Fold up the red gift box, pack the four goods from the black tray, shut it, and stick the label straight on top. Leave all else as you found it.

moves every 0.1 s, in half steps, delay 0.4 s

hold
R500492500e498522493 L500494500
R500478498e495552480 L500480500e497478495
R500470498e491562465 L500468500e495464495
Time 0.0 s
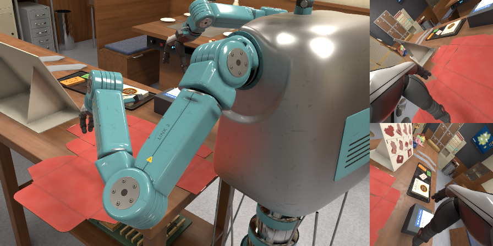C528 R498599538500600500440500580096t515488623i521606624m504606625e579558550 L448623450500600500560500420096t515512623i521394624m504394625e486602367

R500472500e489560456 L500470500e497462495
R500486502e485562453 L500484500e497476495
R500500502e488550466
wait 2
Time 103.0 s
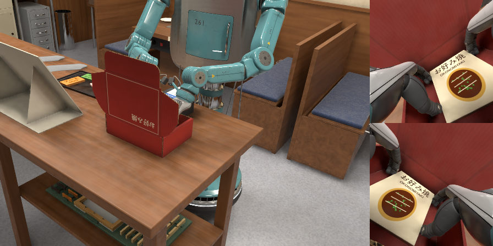C528 R464650520511599492438500422064t512509624i517588625m504587625e457607614 L494649499489599507550500587065t509493624i518412625m504413625e574597554

R504498501t503497501i502500500m500501500 L495496505t506501501i502500501m500499500
R500498502t503496501i502501500 L498496501t506502501i502499501m500498500
R495492503m500502500 L502492499t506503501i502498500
R497462503t502497500i502501500 L502464499t505503500i502498500
R498430501i503501500 L500434500t505502500
R498414500 L500420500t503502500i501499500e510478478
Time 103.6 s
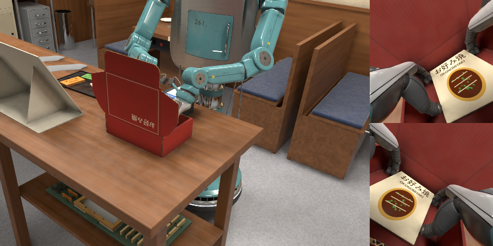C528 R464650520511599492438501421064t513508624i517588625m504587625e456607615 L494649499489599507550500587065t510493624i519413626m504413625e574597554

R497416503500496500500t500501500i501497500m500497500 L504420501500502500500t501499500i500501500e514478477
R483426516500476502500i500498500m500499500 L525426506493514502500t499500500i500499500m500499500
R468440535501456504500t500506500i500495500m500498500 L553436511486530505500t499502500i500497500m500496500
R450464557501456504500t500499500i500499500e421482558 L580458518480546507500t499505500i500495500m500495500
R436486572499464504500t500503500i500496500m500498500 L597478523475556510500
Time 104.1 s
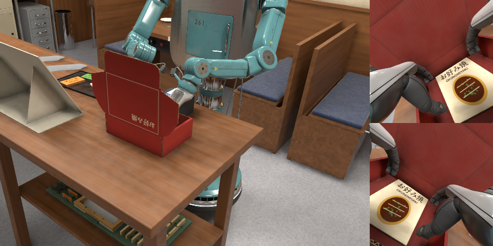C528 R463636521512599491439500421070t515504625i521590625m504589625e452604614 L494635498487599506551501586071t516497625i521411626m504411625e578593550

R430500581500468502500t500500499i500501500m500499500 L605490525470560511500
R427500583500470502500t500501500i500501500 L599490523473556510500
R427500583501470502500 L564492514484536506500
R428502581501470502500 L524498504495514503500
R428504581500470502500
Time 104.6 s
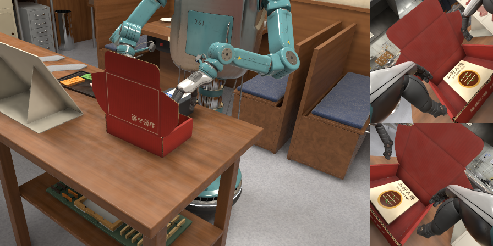C528 R452625534511599494467498405064t515507625i521585625m504586625e434600630 L512623502482598495577518561079t515501625i521406626m504407625e608594550

R427504583500470502500 L500502498500500500500
R430500581501470502500
R430500581501470502500
R430502581500472502500
R430502581500472502500
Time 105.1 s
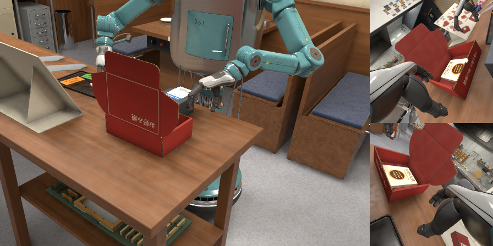C528 R432626555509599496495497400064t515507625i521586625m504586625e420589655 L522622505476596489587526542080t515501625i521406626m504406625e618592552

R430500581501470502500
R430500581501470502500 L500500500
R432500582500470502500
R432502582499470504500e502484523
R430502581501470504500
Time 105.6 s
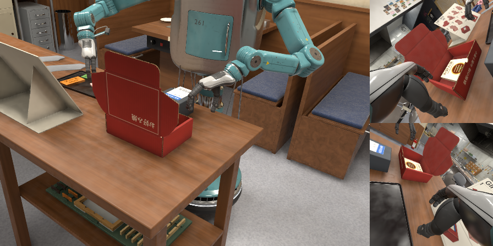C528 R415626575508600498519496402064t515507625i521586625m504586625e415575670 L523622505476596489587527541080t515501625i521406626m504406625e619592552

R432502582501468502500
R432506582501466502500
R435514576501464504500
R455542556501458504500
R478568531501450504500
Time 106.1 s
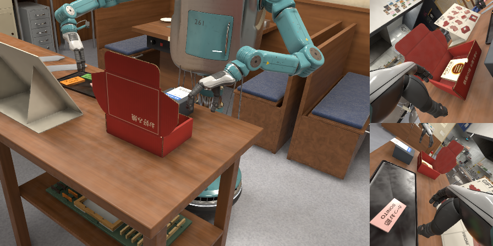C528 R394626598505600499547497412064t515507625i521586625m504586625e414568678 L523622505476596489587527542080t515501625i521406626m504406625e619592552

R493560511503458505500
R500530500
hold
hold
hold
